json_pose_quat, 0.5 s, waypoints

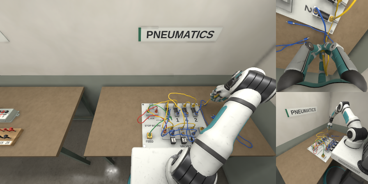R 564 -421 190, 6 14 -99, 85 -53 -2, 10, tips 0 -8 144, 9 -2 145, 10 11 145, -10 14 145, -10 -3 146. Base. Camera 20 183 934, 64 0 -77, 0 -100 0
{"arm": {"position": [0.564, -0.421, 0.190], "rotation": [0.044, -0.873, -0.482, -0.060], "gripper": 0.010, "thumb": [0.000, -0.008, 0.144], "index": [0.009, -0.002, 0.145], "middle": [0.010, 0.011, 0.145], "ring": [-0.010, 0.014, 0.145], "little": [-0.010, -0.003, 0.146]}, "base": [0.000, 0.000, 0.000]}

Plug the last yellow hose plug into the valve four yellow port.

{"arm": {"position": [0.483, -0.401, 0.185], "rotation": [0.003, -0.680, -0.727, -0.099], "gripper": 0.000, "thumb": [0.000, 0.000, 0.139], "index": [-0.008, 0.002, 0.134], "middle": [-0.001, -0.002, 0.135], "ring": [0.000, 0.000, 0.135], "little": [0.008, 0.003, 0.134]}}
